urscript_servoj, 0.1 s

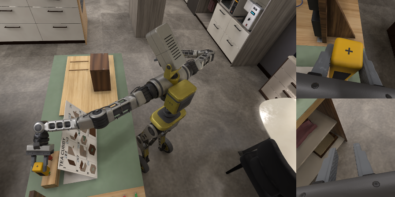R joints 37 83 -52 125 49 -39 -142, 464 -298 992, 70 23 -67, 31 -95 0, 29. L joints 40 99 -64 46 -123 82 98, 60 863 1070, -64 50 -59, 62 78 0, 42. Torso joints 464. Base. Camera -439 701 2019, 43 -47 -77, -64 -76 11
servoj([0.6388, 1.4504, -0.9081, 2.1807, 0.8586, -0.6774, -2.4768]) # right
rq_move(189) # right
servoj([0.7017, 1.7236, -1.1168, 0.7974, -2.1527, 1.4254, 1.7134]) # left
rq_move(158) # left
set_torso([0.464])
set_base([0.000, 0.000, 0.0000])

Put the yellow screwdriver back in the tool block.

servoj([0.6389, 1.4501, -0.9078, 2.1822, 0.8568, -0.6792, -2.4750]) # right
servoj([0.6935, 1.7128, -1.1371, 0.7910, -2.1398, 1.4093, 1.7275]) # left
rq_move(181) # left
set_base([0.000, 0.000, -0.0001])
